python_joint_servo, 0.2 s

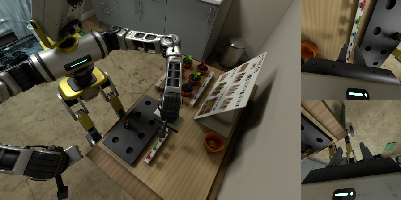R joints 119 42 -123 95 -55 90 46, 403 -220 174, -34 2 -94, -6 -100 0, 54. L joints 98 28 -99 76 -82 87 -27, 528 149 143, 0 0 -100, -96 -26 0, 22. Torso joints 334. Base. Camera 702 -84 748, -46 38 -81, 64 77 0
right.servo_j([2.078, 0.730, -2.148, 1.656, -0.954, 1.569, 0.807])
right.gripper.move(0.054)
left.servo_j([1.717, 0.495, -1.728, 1.335, -1.426, 1.518, -0.478])
left.gripper.move(0.022)
torso.move(0.334)
base.move(0.000, 0.000, 0.000)

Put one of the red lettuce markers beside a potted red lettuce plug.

left.servo_j([1.705, 0.341, -1.712, 1.215, -1.420, 1.523, -0.442])
